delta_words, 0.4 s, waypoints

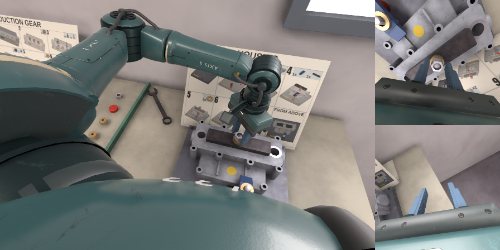R 494 366 75, 38 71 60, 84 1 -54, 47. L 152 435 305, -1 100 0, -40 0 92, 35. Base. Head 38 52. Camera 1419, 0 79 62, 100 0 0

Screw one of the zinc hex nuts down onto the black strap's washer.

R near 1 L right 1 tipaway 1 ccw 51 B500500500
